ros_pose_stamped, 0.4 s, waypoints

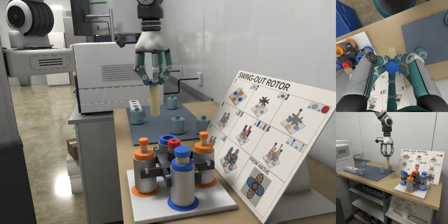R 338 -336 249, 0 1 -100, 100 -6 0, 29, tips 0 -22 146, 21 -7 146, 13 19 146, -13 18 146, -21 -7 146. Base. Camera -87 -1059 376, 53 80 -27, 83 -56 -3
pose: {position: {x: 0.3383, y: -0.3365, z: 0.2486}, orientation: {x: -0.729, y: -0.685, z: -0.002, w: 0.002}}
gripper: {position: 0.0287}
thumb: {thumb_x: 0.0000, thumb_y: -0.0218, thumb_z: 0.1462}
index: {index_x: 0.0212, index_y: -0.0070, index_z: 0.1463}
middle: {middle_x: 0.0132, middle_y: 0.0187, middle_z: 0.1459}
ring: {ring_x: -0.0133, ring_y: 0.0180, ring_z: 0.1461}
little: {little_x: -0.0214, little_y: -0.0069, little_z: 0.1460}
base: {forward: 0.0000, left: 0.0000, turn_left: 0.000}

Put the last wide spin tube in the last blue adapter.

pose: {position: {x: 0.2840, y: -0.4936, z: 0.2366}, orientation: {x: -0.729, y: -0.685, z: 0.001, w: 0.000}}
gripper: {position: 0.0142}
thumb: {thumb_x: 0.0000, thumb_y: -0.0099, thumb_z: 0.1406}
index: {index_x: 0.0040, index_y: -0.0003, index_z: 0.1372}
middle: {middle_x: 0.0033, middle_y: 0.0046, middle_z: 0.1377}
ring: {ring_x: -0.0039, ring_y: 0.0032, ring_z: 0.1370}
little: {little_x: -0.0044, little_y: -0.0009, little_z: 0.1371}
